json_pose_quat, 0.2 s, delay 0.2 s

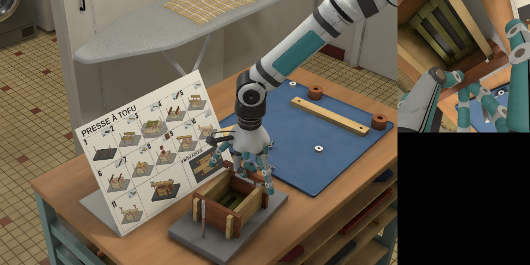R 577 305 121, 0 -1 -100, -5 -100 1, 8, tips 0 -12 146, 89 -29 145, 6 10 145, -7 10 145, -89 -29 145. Base. Camera 15 1333 1086, 46 -67 -59, -82 -57 -1
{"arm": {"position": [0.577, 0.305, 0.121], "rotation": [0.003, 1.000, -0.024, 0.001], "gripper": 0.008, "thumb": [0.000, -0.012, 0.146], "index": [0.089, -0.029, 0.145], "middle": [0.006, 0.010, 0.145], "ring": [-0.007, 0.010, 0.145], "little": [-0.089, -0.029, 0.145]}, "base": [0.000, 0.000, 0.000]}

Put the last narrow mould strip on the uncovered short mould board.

{"arm": {"position": [0.580, 0.305, 0.119], "rotation": [-0.002, 1.000, -0.020, 0.002], "gripper": 0.000, "thumb": [0.000, 0.005, 0.135], "index": [0.090, -0.029, 0.145], "middle": [0.003, -0.005, 0.136], "ring": [-0.004, -0.004, 0.137]}}
